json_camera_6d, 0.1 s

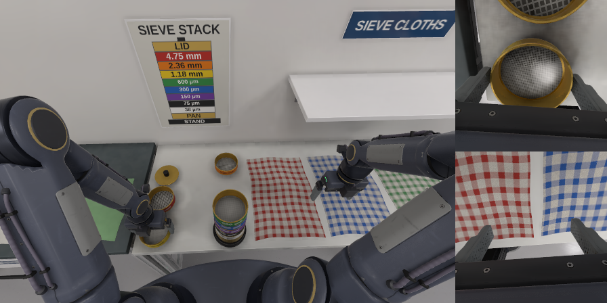R 347 150 681, 0 64 77, 100 -2 2, 110. L -255 277 711, 0 64 77, 100 -2 2, 110. Base. Head -6 50. Camera 751, 0 -64 -77
{"right": {"position": [0.347, 0.150, 0.681], "rotation": [-0.029, -0.768, 0.639, 1.000, -0.022, 0.019], "gripper": 0.110}, "left": {"position": [-0.255, 0.277, 0.711], "rotation": [-0.028, -0.766, 0.643, 1.000, -0.022, 0.017], "gripper": 0.110}, "base": [0.000, 0.000, 0.000], "head": [-0.113, 0.873]}

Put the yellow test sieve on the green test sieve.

{"right": {"position": [0.347, 0.149, 0.681], "rotation": [-0.029, -0.769, 0.639, 1.000, -0.022, 0.019], "gripper": 0.110}, "left": {"position": [-0.255, 0.277, 0.711], "rotation": [-0.028, -0.767, 0.641, 1.000, -0.022, 0.017], "gripper": 0.096}, "base": [0.000, 0.000, 0.000], "head": [-0.113, 0.873]}
